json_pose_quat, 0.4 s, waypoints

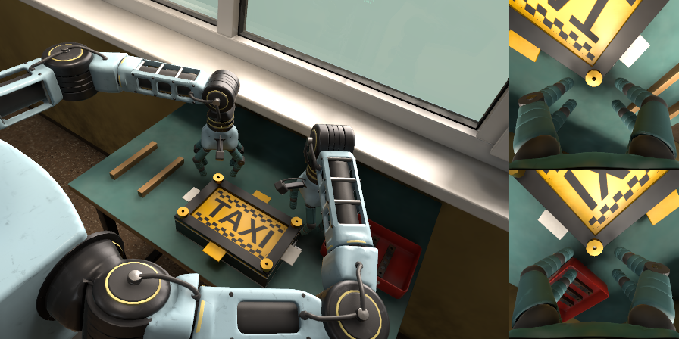R 494 -303 93, 0 0 -100, 66 75 0, 55, tips 19 -36 131, 19 36 131, -19 35 131, -19 -35 131. L 493 -55 92, 0 0 -100, -60 80 0, 56, tips 19 36 131, 19 -36 131, -19 -35 131, -19 35 131. Base. Camera -11 -420 731, 62 32 -72, 55 -83 10
{"right": {"position": [0.494, -0.303, 0.093], "rotation": [0.001, -0.353, -0.936, 0.000], "gripper": 0.055, "thumb": [0.019, -0.036, 0.131], "index": [0.019, 0.036, 0.131], "middle": [-0.019, 0.035, 0.131], "ring": [-0.019, -0.035, 0.131]}, "left": {"position": [0.493, -0.055, 0.092], "rotation": [0.001, 0.316, -0.949, 0.000], "gripper": 0.056, "thumb": [0.019, 0.036, 0.131], "index": [0.019, -0.036, 0.131], "middle": [-0.019, -0.035, 0.131], "ring": [-0.019, 0.035, 0.131]}, "base": [0.000, 0.000, 0.000]}

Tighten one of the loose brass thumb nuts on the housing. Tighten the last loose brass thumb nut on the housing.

{"right": {"position": [0.493, -0.339, 0.173], "gripper": 0.056, "middle": [-0.019, 0.036, 0.131], "ring": [-0.019, -0.036, 0.131]}, "left": {"position": [0.493, -0.019, 0.172], "rotation": [0.001, 0.316, -0.949, -0.001], "index": [0.019, -0.037, 0.131], "middle": [-0.019, -0.035, 0.132], "ring": [-0.019, 0.036, 0.131]}}
